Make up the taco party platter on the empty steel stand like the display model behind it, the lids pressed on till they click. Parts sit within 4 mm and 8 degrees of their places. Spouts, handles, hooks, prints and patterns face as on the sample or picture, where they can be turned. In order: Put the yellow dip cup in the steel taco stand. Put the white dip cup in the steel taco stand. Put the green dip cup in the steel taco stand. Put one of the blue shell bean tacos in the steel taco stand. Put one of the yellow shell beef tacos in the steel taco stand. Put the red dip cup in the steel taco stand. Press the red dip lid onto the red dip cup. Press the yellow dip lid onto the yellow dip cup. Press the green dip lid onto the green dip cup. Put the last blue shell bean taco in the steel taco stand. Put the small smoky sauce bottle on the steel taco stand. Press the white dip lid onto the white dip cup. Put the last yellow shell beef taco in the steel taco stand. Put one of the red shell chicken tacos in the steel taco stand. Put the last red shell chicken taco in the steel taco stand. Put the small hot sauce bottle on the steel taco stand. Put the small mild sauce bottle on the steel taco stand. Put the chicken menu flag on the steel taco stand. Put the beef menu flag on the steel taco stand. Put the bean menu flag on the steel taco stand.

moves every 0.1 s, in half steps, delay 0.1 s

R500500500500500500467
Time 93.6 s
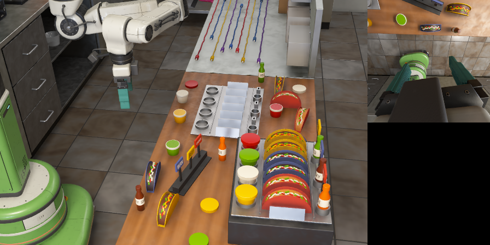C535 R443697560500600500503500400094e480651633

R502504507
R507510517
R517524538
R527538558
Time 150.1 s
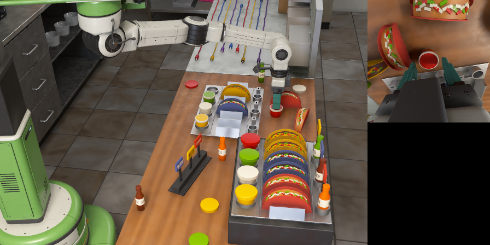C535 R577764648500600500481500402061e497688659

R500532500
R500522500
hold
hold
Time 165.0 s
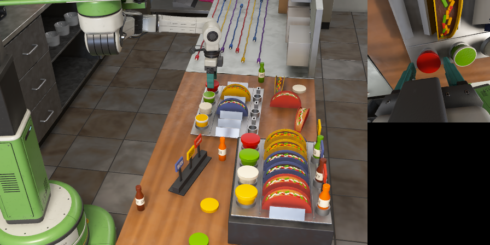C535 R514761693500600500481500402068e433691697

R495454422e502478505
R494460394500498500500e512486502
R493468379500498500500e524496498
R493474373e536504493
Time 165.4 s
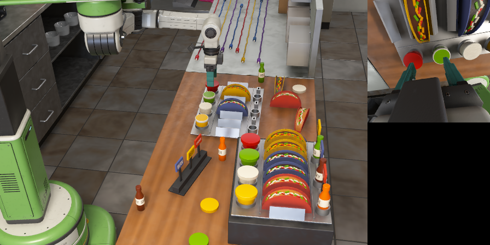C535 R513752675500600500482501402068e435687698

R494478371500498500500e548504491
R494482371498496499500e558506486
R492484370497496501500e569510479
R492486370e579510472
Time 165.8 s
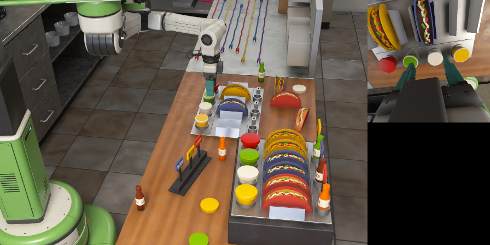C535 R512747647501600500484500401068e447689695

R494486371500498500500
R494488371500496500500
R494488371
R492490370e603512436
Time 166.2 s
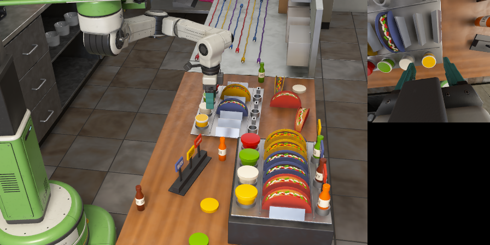C535 R511745623500600501486501401068e461691689

R492490370500498500500e604508426
R492492370498496499500e598514413
R495494369498496499500e593516403
R494496371e588512393
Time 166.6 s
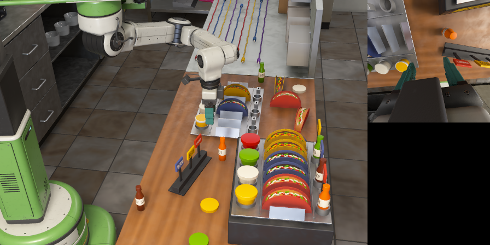C535 R509743591500600500488500401068e489694667

R492500370500498500500e582506386
R492504370500496500500e570508383
R494508371e557512378
R494514371498498499500e544512378
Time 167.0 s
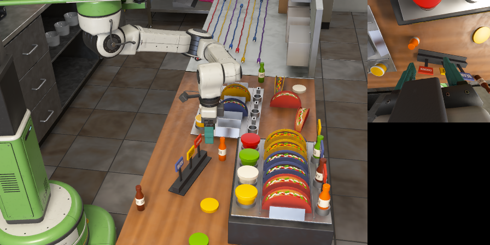C535 R508743567500600501490501400068e501695648

R493522373498498499500e534510378
R493532375498498499500e522512381
R494548382498498499500e510518385
R495564392498498499500e499526398
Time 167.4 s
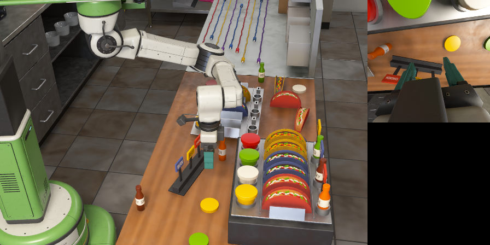C535 R506749536500600501492501400068e510699615

R498576421498498499500e490532425
R499580449e485534452
R502564475
R501542492
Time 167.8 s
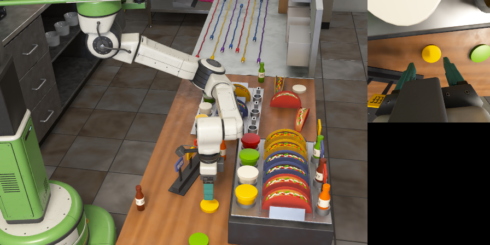C535 R505765521499600501494501400068e507705603

R502520501
hold
hold
R500498500
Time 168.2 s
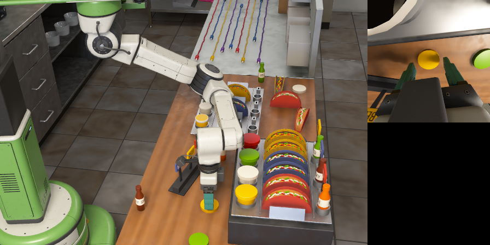C535 R506769520500600500493500400068e506707603

R500500500
R500504500
R500512500
R500522500
R500530500
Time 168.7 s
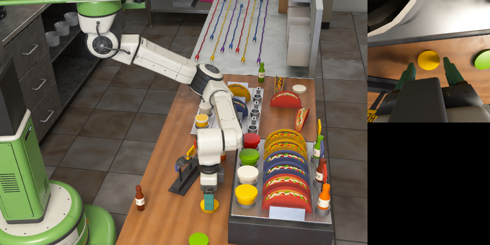C535 R506771520500600500493500400068e506708603

R499526502
R499518502
R500508500
hold
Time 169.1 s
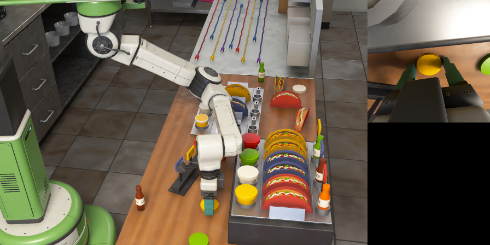C535 R506776521500600500493500400068e505710603

hold
hold
R500498500500500500486
hold
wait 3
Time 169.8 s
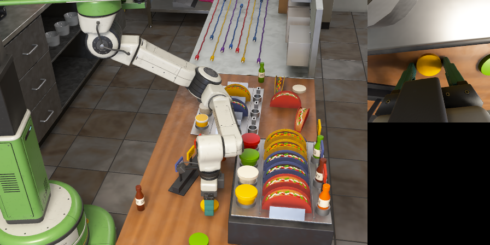C535 R506776520500600500493500400065e505710603

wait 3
R500500500500500500495
hold
hold
R498486499
R499470502
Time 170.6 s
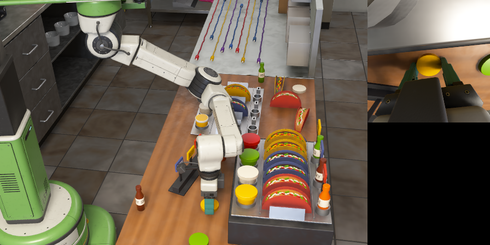C535 R506775520500600500493500400057e505710603

R499442508e516470510
R499420521e521460520
R498406544e520458541
R497406569e514462564
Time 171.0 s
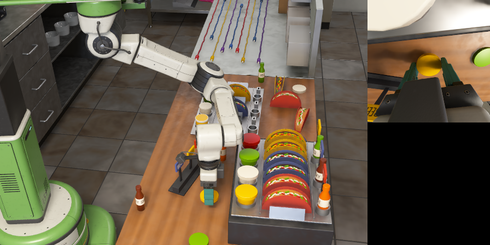C535 R505762524500600500493500400057e508703608

R498418592e506468587
R496436609e496476602
R497456620e488472614
R497468624e481458622
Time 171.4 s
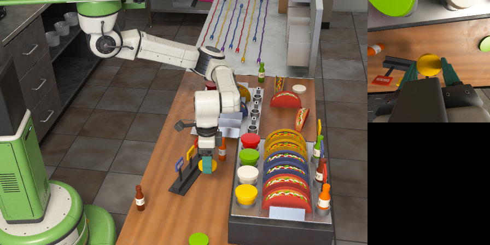C535 R505746544500600499493499400057e508696630

R496480628e467464626
R493488629e450480627
R493496629e433492625
R495498630e420492621
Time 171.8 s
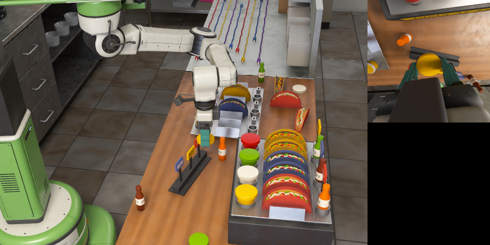C535 R504742568500600499493499400057e502691650

R495502630e409490617
R496506628e399492607
R497514626e389494599
R497520626e386490585
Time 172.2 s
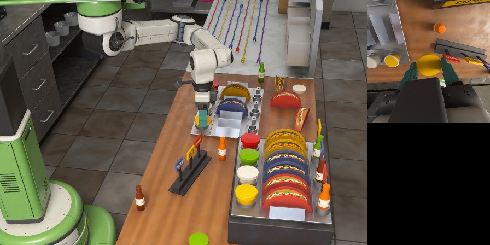C535 R503742595500600500493500400057e482690675

R496532621e387492571
R497546613
R497562588
R497568558e437540512
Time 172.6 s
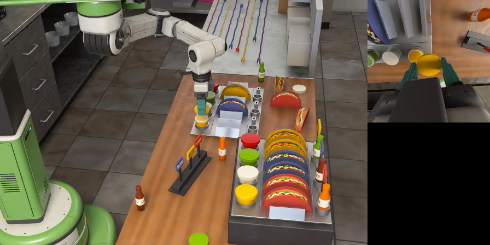C535 R502749621500600500493500400057e458689691

R498556529e464540500
R501536511
R501518503
hold
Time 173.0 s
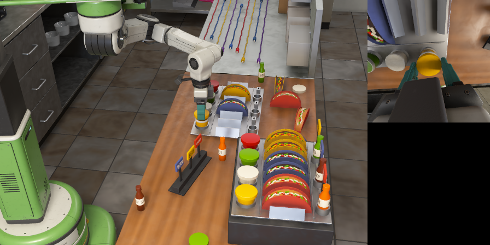C535 R502762629500600500493500400057e448696692

hold
hold
R500502500
R500506500
R500508500
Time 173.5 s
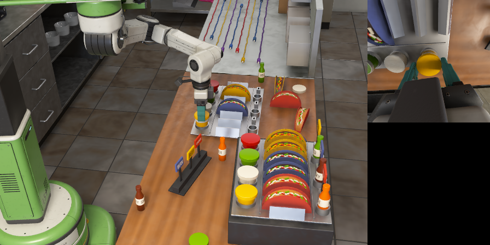C535 R502763630500600500493500400057e448696692

R500508500
R498510499
R498510499
R500508500
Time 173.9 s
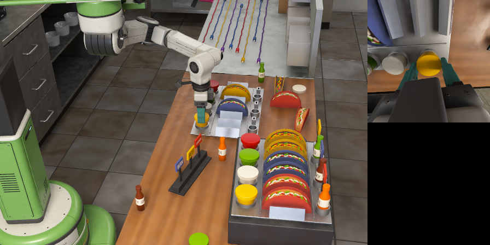C535 R502765630500600500493500400057e448698692

R500506500
R500508500
R500510500
R500510500
hold
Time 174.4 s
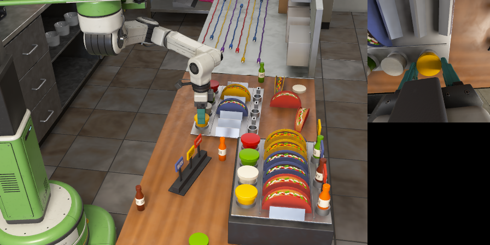C535 R502765630500600500493500400057e448698691

R500504500
R500498500
hold
hold
hold
R500498500500500500510
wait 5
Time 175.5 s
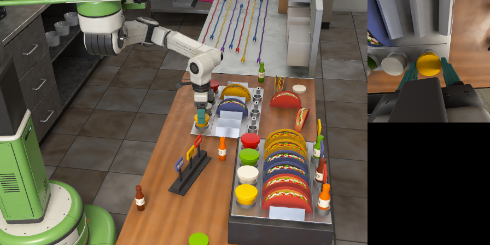C535 R502765630500600500493500400063e448698692

hold
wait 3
R500486500
R499468497
R498444487
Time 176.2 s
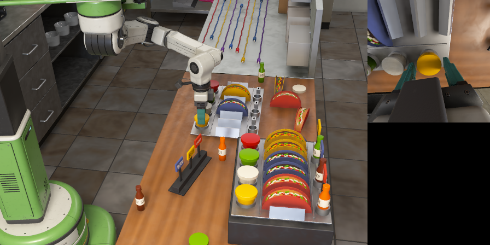C535 R502764630500600500493500400067e448698692

R500426470e534466499
R498422438e564468486
R496432408e592480466
R495450386
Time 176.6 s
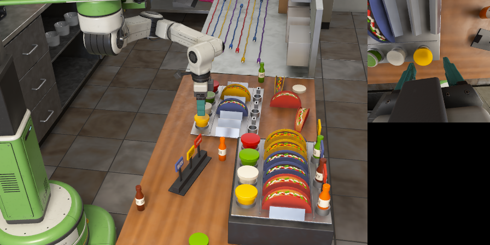C535 R502750623500600500494500400067e455692691

R494466377
R494480371
R495488369e614510398
R495496369e612482391
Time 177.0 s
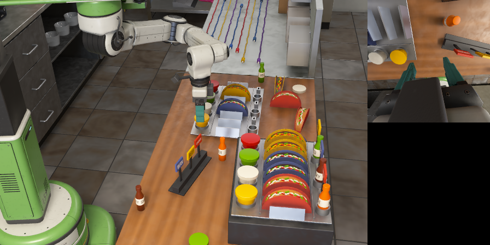C535 R501741593500600500493500400067e486693670

R495502369e602474383
R495504369e584492373
R495506369e567506369
R494510371e552510368
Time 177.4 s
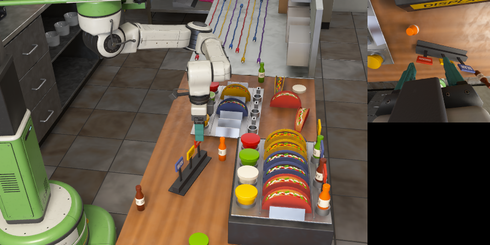C535 R500742569500600500494500400067e502690651

R494512371e540510368
R496514370e529508368
R496516370e518504369
R496518372e507504371
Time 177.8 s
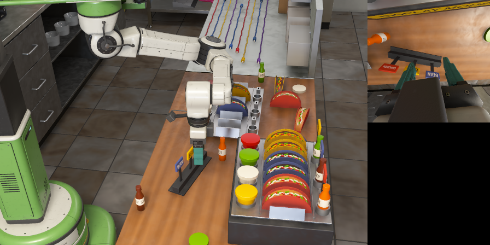C535 R498745537499600501494501400067e512692615

R496522372e497504374
R496528372e488506377
R497532374e478508380
R498542379e468512383
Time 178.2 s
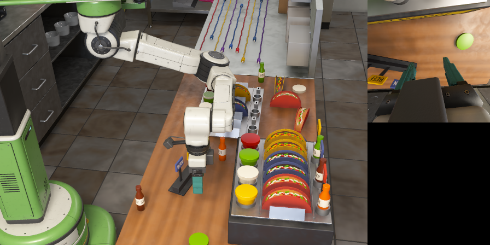C535 R497750509499600501494501400067e510693587

R498552385e459522393
R499562404
R501568430
R503556461
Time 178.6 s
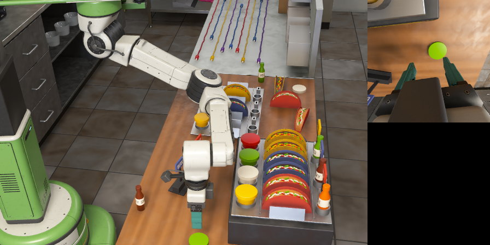C535 R496760489499600501494501400067e503696571

R503540486
R505520498
hold
hold
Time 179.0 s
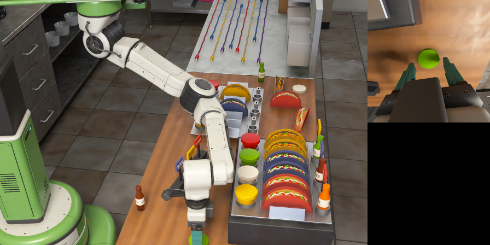C535 R496769483500600500494500400067e499700565

hold
hold
R499506502
R499512502
R500522500
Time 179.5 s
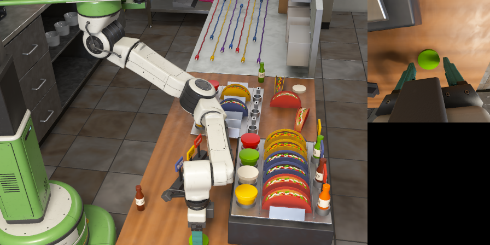C535 R496770484500600500493500400067e499700566

R500528500
R500526500
R500518500
R500508500
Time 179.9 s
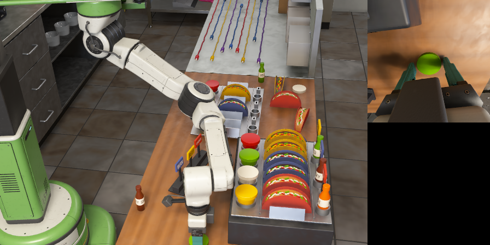C535 R496775483500600500494500400067e497703565

R500502500
hold
hold
R500498500500500500486
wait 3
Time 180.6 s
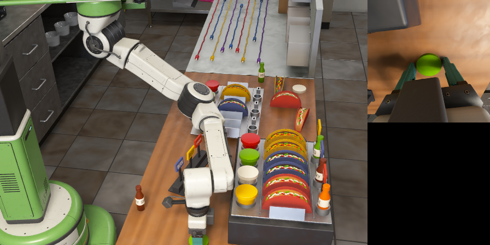C535 R496776483500600500493500400067e497703565

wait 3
R500500500500500500495
hold
hold
R499486502
R499468504
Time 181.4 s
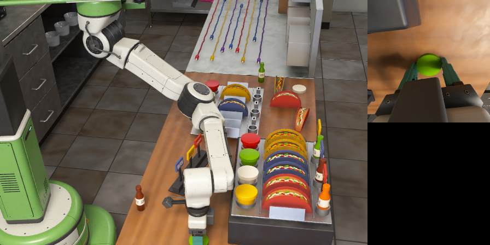C535 R496775484500600500493500400058e497703565

R501440515e523470514
R502422530e533462533
R506414561
R507418589
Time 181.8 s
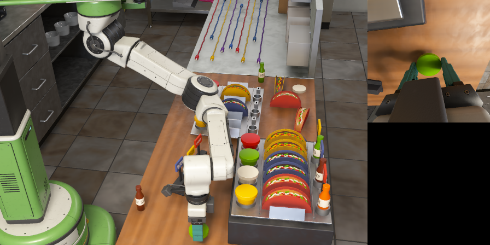C535 R497762488500600499493499400058e504697573

R508432611e541482603
R507446619e533486611
R507460625e525492619
R509470628e514496624
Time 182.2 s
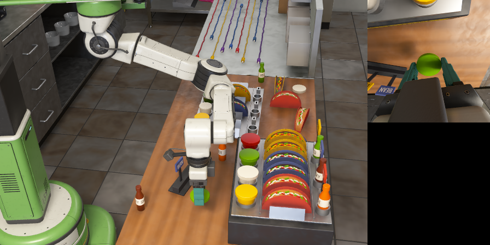C535 R498748512500600499493499400058e511694597

R510476630e504498624
R510480630e494498627
R509486632e484498632
R509490632e473498633
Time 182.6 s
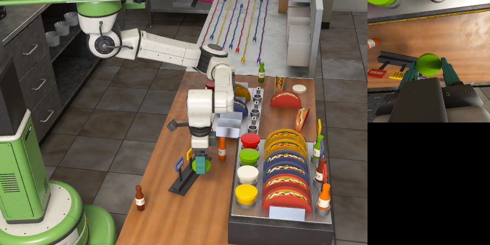C535 R500744536500600499493499400058e511694618

R509492632e460496632
R512494631e450494633
R512498631e438492631
R509500632e425492624
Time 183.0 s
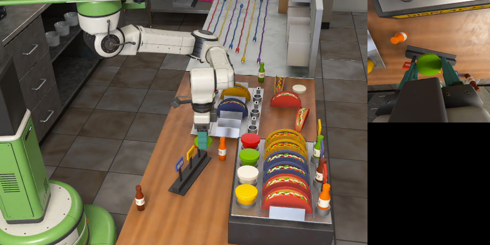C535 R502742564500600499493499400058e503693647

R510498630e416486619
R510500630
R510500630
R510502630
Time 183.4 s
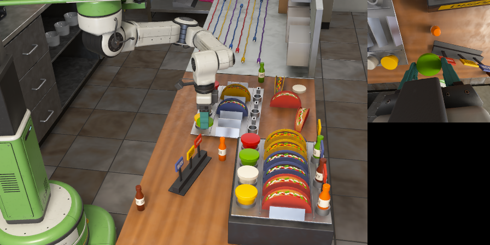C535 R505742596500600499493499400058e479690678

R510504630e390480580
R510506630e392478566
R510508630e394484554
R509512628e403486541
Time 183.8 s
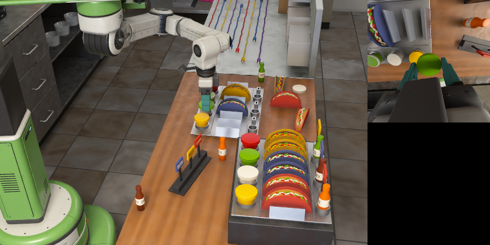C535 R507743624500600499493499400058e456687692

R509516628e411490531
R511520629e420494523
R511530627e433500515
R509538620e444504510
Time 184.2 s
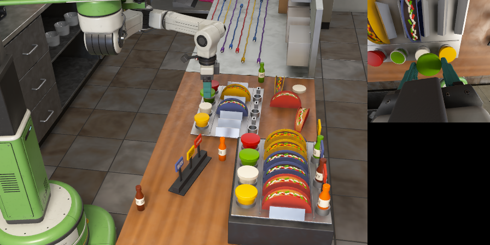C535 R509747652500600499494499400058e438685697

R508550600e463514502
R505558576
R505552542
R501538515
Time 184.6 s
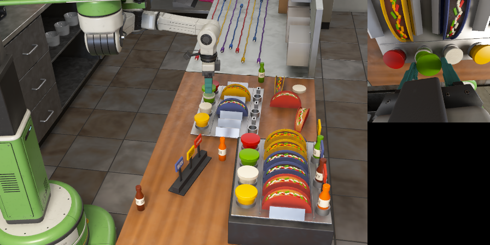C535 R510757671499600500493499400058e433688698

R499518502
R498506499
hold
hold
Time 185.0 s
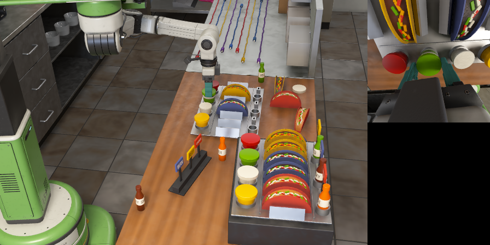C535 R510762673500600500493500400058e432691697

R501502498
R501506498
R500510500
R500510500
R500508500
